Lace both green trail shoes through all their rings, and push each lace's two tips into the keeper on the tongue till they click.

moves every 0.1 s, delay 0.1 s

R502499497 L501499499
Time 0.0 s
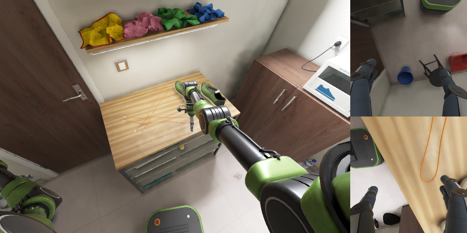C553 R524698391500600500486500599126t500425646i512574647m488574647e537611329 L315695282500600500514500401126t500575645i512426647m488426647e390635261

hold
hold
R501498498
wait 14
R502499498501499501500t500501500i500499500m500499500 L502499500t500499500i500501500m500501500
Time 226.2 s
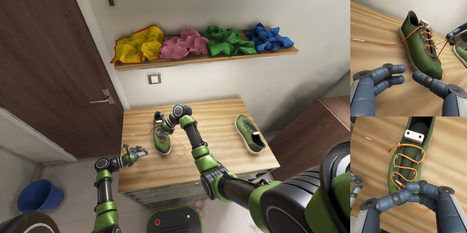C553 R485693363480596517582507557000t500497626i512503629m488502628e541650282 L451706344547550573587459472012t500515629i512486631m488485631e443656234

R503498500495500527500
R502498500495500524500
R502498499497500516500
R501499499
hold
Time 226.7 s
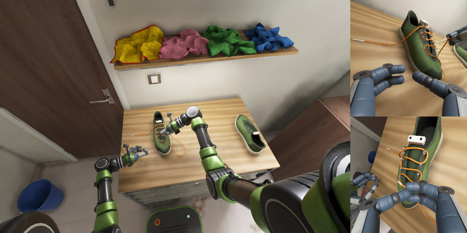C553 R484692363449586511574537556000t500497626i512503629m488502628e545650282 L451706344547550573587459472012t500515629i512486631m488485631e443656234

hold
R500499499500500501500
hold
hold
hold
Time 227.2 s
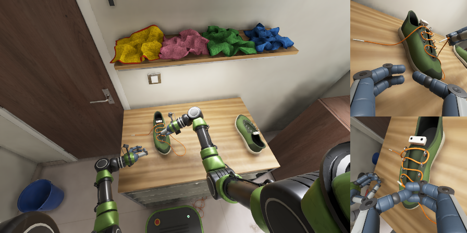C553 R484692363447584511573540556000t500497626i512503629m488502628e545650282 L451706344547550573587459472012t500515629i512486631m488485631e443656234

hold
R501505501500504498500
R502510503501507496500
R502515502
R500515501501504498500
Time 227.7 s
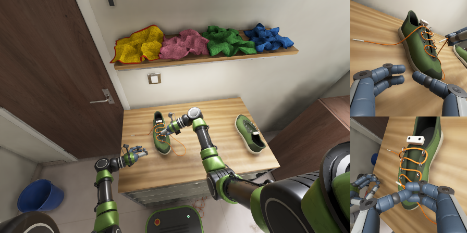C553 R484694363448585512575538553000t500497626i512503629m488502628e545651281 L451706344547550573587459472012t500515629i512486631m488485631e443656234

R497513499
R494510498
R495506498
hold
hold
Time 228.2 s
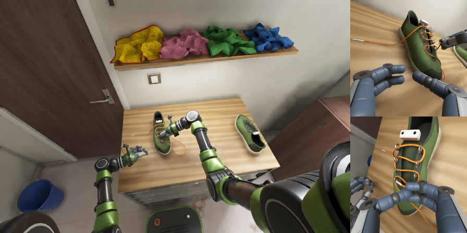C553 R483699364450586515578536551000t500497626i512503629m488502628e545651280 L451706344547550573587459472012t500515629i512486631m488485631e443656234

hold
hold
hold
R498501499
R496503499
R495503498
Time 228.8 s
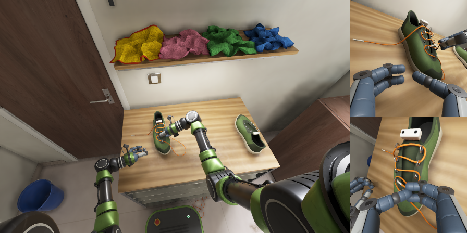C553 R483699364450586515578536551000t500497626i512503629m488502628e545651280 L451706344547550573587459472012t500515629i512486631m488485631e443656234

R495503498
R495503498
R495503498
hold
hold
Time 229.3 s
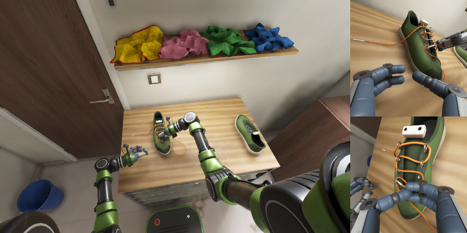C553 R481701363450586515578536551000t500497626i512503629m488502628e544651281 L451706344547550573587459472012t500515629i512486631m488485631e443656234

hold
hold
hold
R499500499500500498500
R498500498501500497500
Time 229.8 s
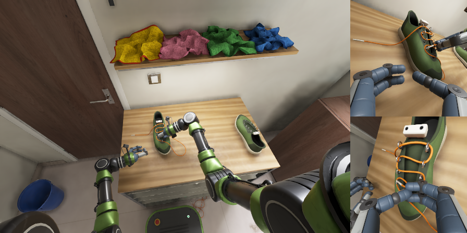C553 R480701363450586515578536551000t500497626i512503629m488502628e544651281 L451706344547550573587459472012t500515629i512486631m488485631e443656234

R498500498501500495500
R499500498501500494500
R499500499501500493500
R499500500501500492500
R499500499501500492500
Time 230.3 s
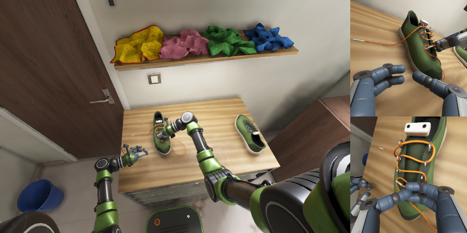C553 R480702363456589515580531551000t500497626i512503629m488502628e543651281 L451706344547550573587459472012t500515629i512486631m488485631e443656234

R499500499502500491500t500507496i500493496m500494497
R499500499502500491500t500504498i500495498m500497499
R499500499502500491500t500502500i500497499m500498500
R498500499501500491500m500498499
R499500499501500491500i500496498
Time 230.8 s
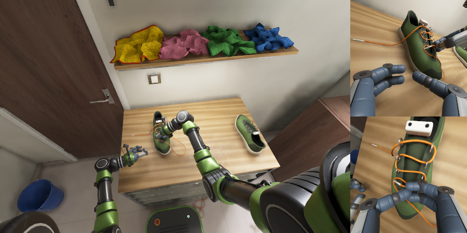C553 R479702363467593517583520552000t500497627i512503630m488503630e541650281 L451706344547550573587459472012t500515629i512486631m488485631e443656234

R498500499501500491500t500504498m500497498
R498500498501500491500
R498500498501500491500
R498500498501500491500
R497500499502500491500
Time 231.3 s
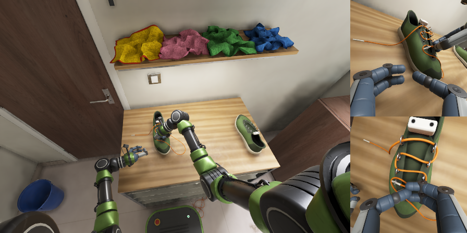C553 R479703363479596518585508552000t500497628i512503630m488503630e539650282 L451706344547550573587459472012t500515629i512486631m488485631e443656234

R497500499502500491500
R497500498502500492500i500495498m500496498
R497500498501500492500
R497500498501500491500t500505497i500495497
R496500498501500491500i500495497
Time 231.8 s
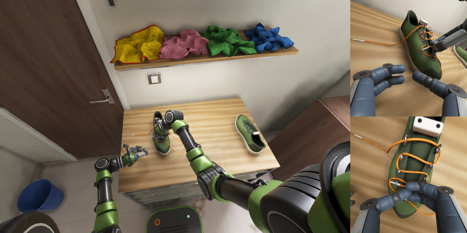C553 R478703363491597521585497552000t500497628i512503630m488503630e536649283 L451706344547550573587459472012t500515629i512486631m488485631e443656234

R496500498501500491500m500495497
R496500498501500492500t500506496i500494497
R497500498501500494500
hold
Rt500507496i500494496m500495497
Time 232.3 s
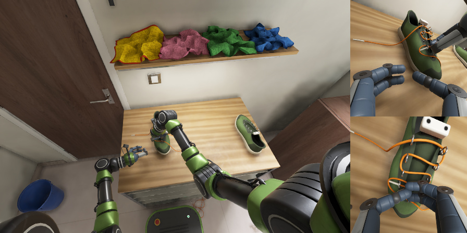C553 R476703362503598522584486552000t500497628i512502630m488502630e533648284 L451706344547550573587459472012t500515629i512486631m488485631e443656234

hold
Ri500493496m500494497
Rt500507495m500494496
hold
Rt500508495m500494496
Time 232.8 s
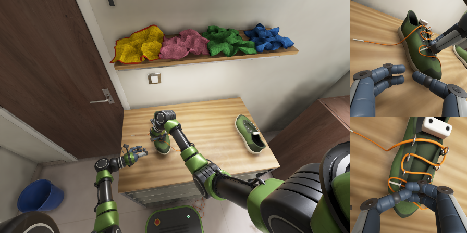C553 R476703362504597522584485552000t500497628i512502630m488502630e533648284 L451706344547550573587459472012t500515629i512486631m488485631e443656234

hold
Rt500504497i500496497m500497498 Lt500498499i500502499m500502499
R501499499t500497500i500502499m500503500 Lt500500501i500501500m500501500
Rt500492502i500507500m500507501 Lt500498499i500502499m500502499
Rt500492502i500507501m500507501 Lt500500501i500500501m500500501
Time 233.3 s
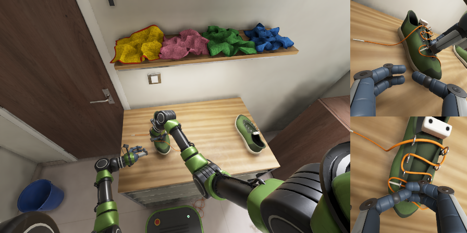C553 R476703362504597522584485552000t500496628i512504630m488504630e533648284 L451706344547550573587459472011t500515629i512487630m488486630e443656234

Ri500505501
hold
Ri500501500
R501499499
hold
R501497498
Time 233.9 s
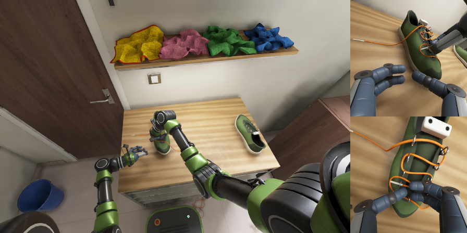C553 R476703362504597522584485552004t500489630i512510631m488510631e533648284 L451706344547550573587459472011t500515630i512487631m488486631e443656234

R501493498
R502489498 L501499500500500501500
R506486499 L505496505496502505500
R512485500 L510493511491504510500
R523486503 L516488520484508516500
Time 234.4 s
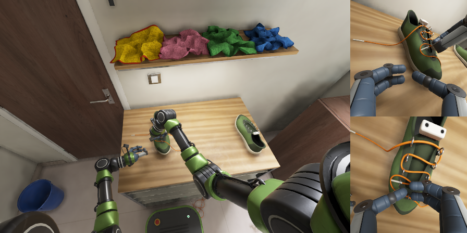C553 R477701362504597522584485552004t500489630i512510631m488510631e533648284 L452706344547551572587459472011t500515630i512487631m488486631e443656235

R533488507 L521484526479511521500
R537491508 L524482530476513523500
R535492508 L526482530476513523500
R525495505 L528488525480511518500
L527494518486507512500
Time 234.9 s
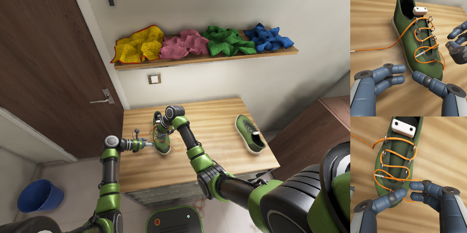C553 R488696364504597522584485552004t500489630i512510631m488510631e537649283 L459702354538579547591475468011t500515630i512487631m488486631e440655249

L520499510
L511500503497502503500
L504499500
hold
hold
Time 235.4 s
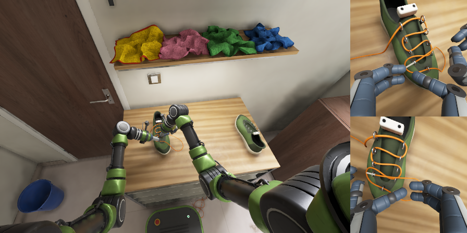C553 R491695365504597522584485552004t500489630i512510631m488510631e538649283 L466701358531588535592481464011t500515630i512487631m488486631e441653259

hold
hold
hold
R508498500502500506500t500497500i500503500m500503500 L503505502501501502500
R516498501505500513500 L505510504501503503500
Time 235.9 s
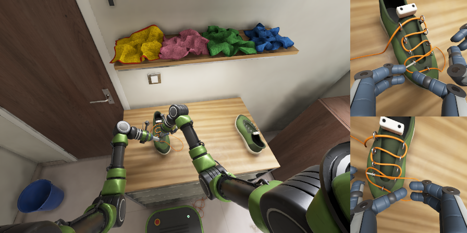C553 R491696365504597522584485552004t500489630i512510631m488510631e538649283 L466701358532588535591481464011t500515630i512487631m488486631e441653259

R528499503509500523500i500503500 L506513505501503504500
R537500504513499531500 L506512504501503503500
R541504501515499538500 L505510503
R538510496517499543500 L504507502
R530517490517499544500 L502504501
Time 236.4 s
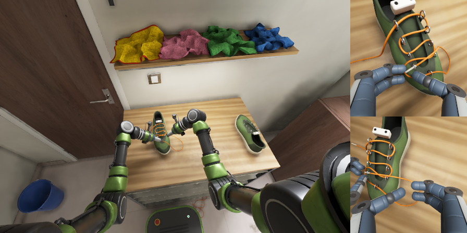C553 R501696366473591533585506552010t500486630i512513631m488513631e548653272 L468705360529589534591485461011t500515630i512487631m488486631e441652262

R521522487516500542500
R514520488513500535500
R509517490510500526500
R506510494507500516500
Lm500500499
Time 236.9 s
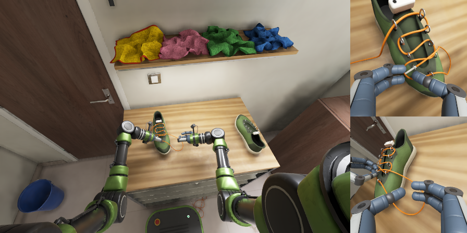C553 R509703363432556547572538558010t500486630i512513631m488513631e553655264 L468706361529589535591486460011t500515630i512487630m488486631e441652263

hold
R500500499
hold
hold
hold
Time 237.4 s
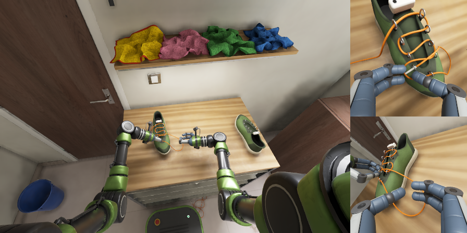C553 R509704362428550549569541559010t500486630i512513631m488513631e553655264 L468706361529589535591486460010t500514629i512487630m488486630e441652263

hold
hold
hold
hold
Li500499501
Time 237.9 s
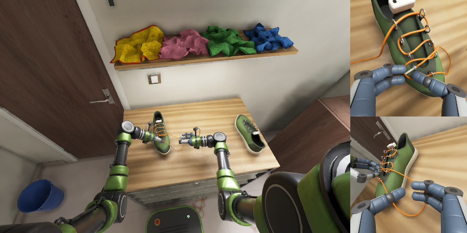C553 R509704362428550549569541559010t500486630i512513631m488513631e553655264 L468706361529589535591486460010t500514629i512487630m488486630e441652263

hold
Lt500498500i500501501m500501501
L501502499t500495500i500505500m500505500
L501503499m500505500
Lt500495501m500505500
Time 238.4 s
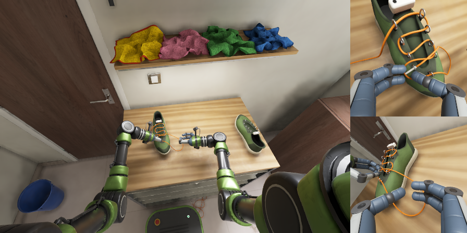C553 R509704362428550549569541559010t500486630i512513631m488513631e553655264 L468706361529589535591486460008t500513629i512488630m488488631e441652263

Lt500496501i500504501m500505500
Lt500496501i500504501m500505500
L501502499t500496501i500504501m500505500
Lt500496501i500504501m500505500
Lt500500501i500500501m500501499
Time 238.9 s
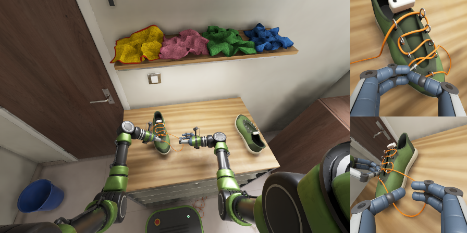C553 R509704362428550549569541559010t500486630i512513631m488513631e553655264 L468706361529589535591486460000t500505629i512494630m488495631e441652263

Lt500497498i500503499m500504498
Lt500496497i500504498m500504497
Lt500495497m500505497
Li500505498
L499501497t500495497m500505497
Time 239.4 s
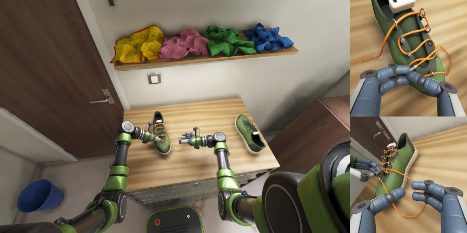C553 R509704362428550549569541559010t500486630i512513631m488513631e553655264 L468706361529589535591486460000t500504629i512494630m488496631e441652263

L494500496t500494496
L487499493i500506498m500505497
L480496490
L476494488
L475493487t500497499i500503498m500503499
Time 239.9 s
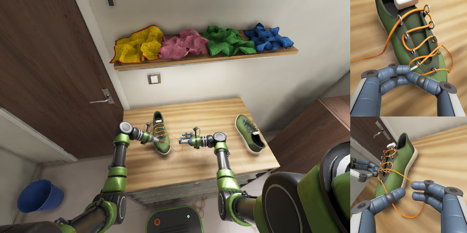C553 R509704362428550549569541559010t500486630i512513631m488513631e553655263 L465706359529589535591486460000t500503628i512495631m488497630e440652261

L481494490t500498499
L489496494
Lm500503498
hold
hold
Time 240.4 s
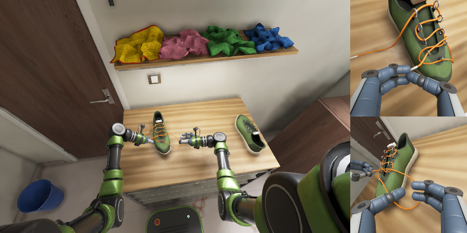C553 R509704362428550549569541559010t500486630i512513631m488513631e553655264 L458704356529589535591485460000t500503628i512495631m488497631e439653259

hold
L491500493500499503500
L481500486500499505500
L467501476499498508500
L455501467499497511500
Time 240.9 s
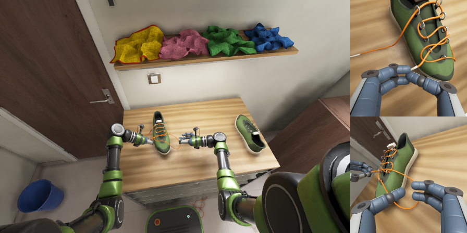C553 R509704362428550549569541559010t500486630i512513631m488513631e553655263 L456704355527590535591488461000t500503628i512495631m488497631e439653257

L444502459498497514500
L436502454498496516500
L432502452498496517500
L431502451498496517500
L430502451498496518500
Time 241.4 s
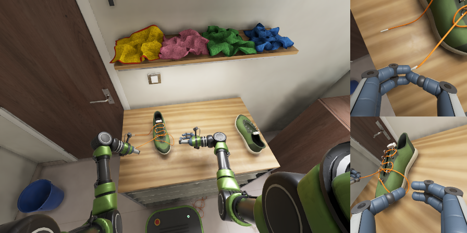C553 R509704362428550549569541559010t500486630i512513631m488513631e553655264 L434705340509594534594504465000t500503628i512495631m488497631e439655245

L430502450497496518500
L430503450497496518500
L430503450498495518500
L430503450498495518500
L431503450498495518500
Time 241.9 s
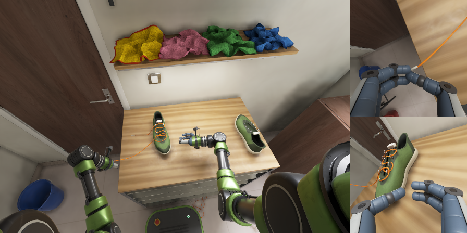C553 R509704362428550549569541559010t500486630i512513631m488513631e553655264 L405707320485594532592525470000t500503628i512495631m488497631e443656235

L434502453498496517500
L440503457498497516500
L450502464499497513500
L463502473499499510500
L482501487497504507500
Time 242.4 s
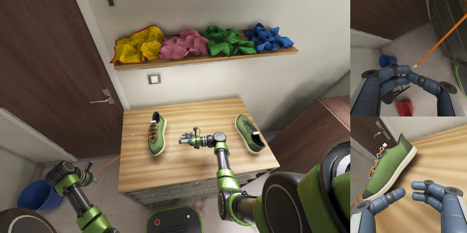C553 R509704362428550549569541559010t500486630i512513631m488513631e553655264 L378708303463588529586544474000t500503628i512495631m488497631e446656232

L499502502494512505500
L514503516490523505500
L525505527487533506500
L533506534486541508500
L537506538486546510500
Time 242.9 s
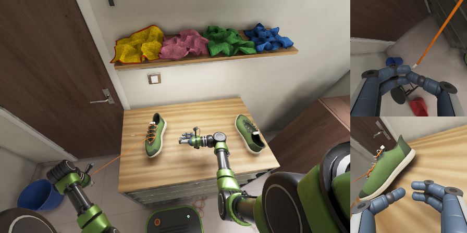C553 R509704362428550549569541559010t500486630i512513631m488513631e553655264 L378709304462588529574548453000t500503628i512495631m488497631e445656233

L540507540485548510500
L541507541485550510500
L541507542484550509500
L541507541483551509500
L540506542481550508500
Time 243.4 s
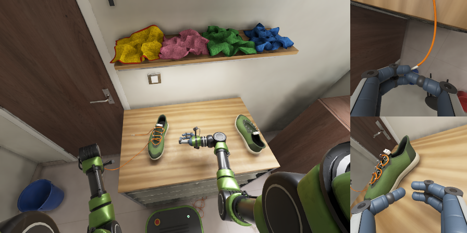C553 R509704362429550549569541559010t500486630i512513631m488513631e553655264 L393712320470590533520540410000t500503628i512495631m488497631e441656239

L540506541478550506500
L539506541475549504500
L538506540473548501500
L538505540472548499500
L539505539474548497500
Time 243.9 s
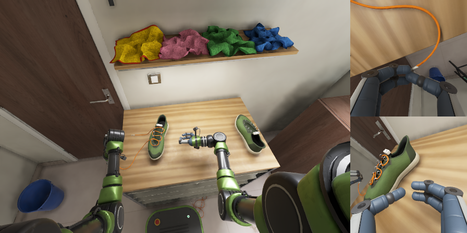C553 R509704362429550549569541559010t500486630i512513631m488513631e553655264 L409715337483596520453510412000t500503628i512495631m488497631e440654256

L543506538479549495500
L547507537484549494500
L552508536491549494500
L555508534496548494500
L552509530499541495500
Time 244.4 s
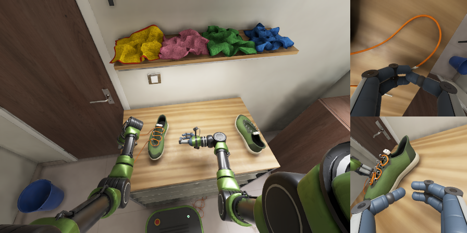C553 R509704362429550549569541559010t500486630i512513631m488513631e553655263 L427718352494600499408494462000t500503628i512495631m488497631e444647274

L545510525501533496500
L533511518502521497500
L522511512
L512508506
hold
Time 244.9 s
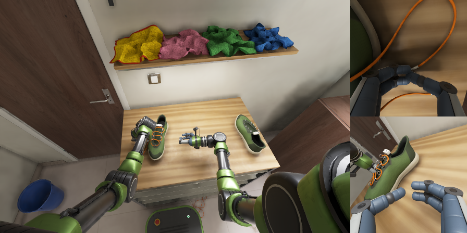C553 R509704362428550549569541559010t500486630i512513631m488513631e553655263 L444723362499600499400499505000t500503628i512495631m488497631e449645279

L503501500
L501500499
hold
hold
hold
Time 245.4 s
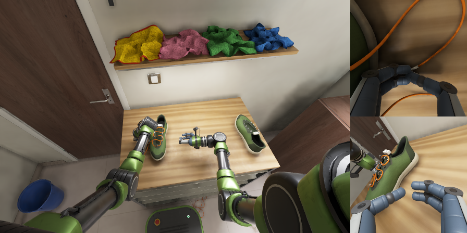C553 R509704362428550549569541559010t500486630i512513631m488513631e553655263 L446724363500600500400500505000t500503628i512495631m488497631e450644280

Lt500499499i500501498m500501498
Lt500504500i500497499m500496499
Lt500510501i500492500m500491500
Lt500512501i500491500m500490500
Lt500509501i500491501m500492501
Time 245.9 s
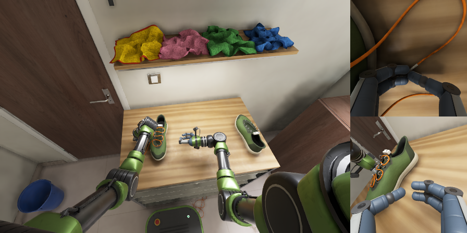C553 R509704362428550549569541559010t500486630i512513631m488513631e553655263 L446724363500600500400500505001t500510629i512491630m488491630e450644280

Li500493501
Li500495500
Li500496500
hold
Li500499500
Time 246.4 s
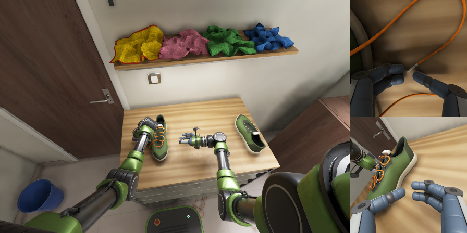C553 R509704362428550549569541559010t500486630i512513631m488513631e553655263 L446724363500600500400500505014t500516629i512483631m488485631e450644280

L500496499
L500490499500500501500i500501500
L500485497500496501500
L500483493501489502500i500502500
L499485487502478502500
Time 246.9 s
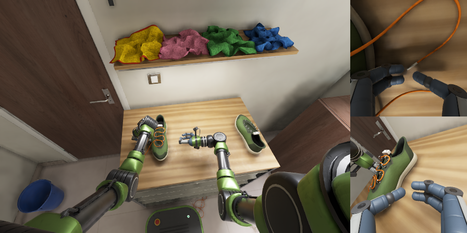C553 R509704362428550549569541559010t500486630i512513631m488513631e553655263 L446721363499600500400499503014t500516629i512483631m488485631e450644279

L498489480503466503500i500502500
L498493475506456502500
L497495472511449500500
L496496472516447496500
L495496473522447491500
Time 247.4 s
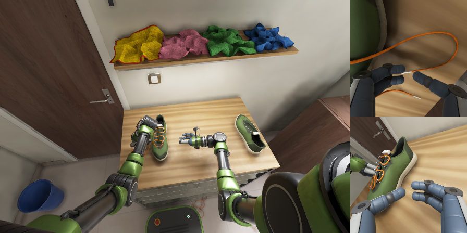C553 R509704362428550549569541559010t500486630i512513631m488513631e553655263 L445718355495600508412500452013t500516629i512486630m488485631e450646276

L495496476524448487500
L494496479522448484500
L493496483518447482500
L493496487513446480500
L493496490508445479500
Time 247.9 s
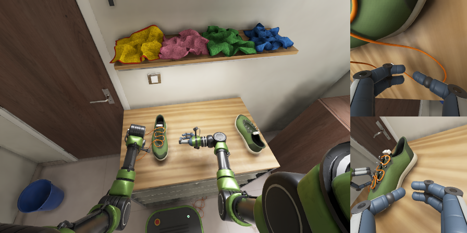C553 R509704362428550549569541559010t500486630i512513631m488513631e553655264 L443716348498594535470533410013t500516629i512486630m488485631e445653259

L493495493503445479500
L493495496497445479500
L492495499492445479500
L492495502487446480500
L492495506481446482500
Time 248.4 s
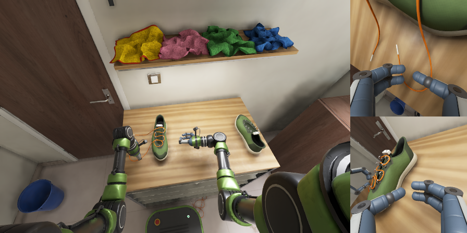C553 R509704362428550549569541559010t500486630i512513631m488513631e553655264 L440715346497594533550530419013t500516629i512486630m488485631e441654255

L491495509479447484500
L491495513480446487500
L491495514484447491500
L492495514488449495500
L493495512492456498500
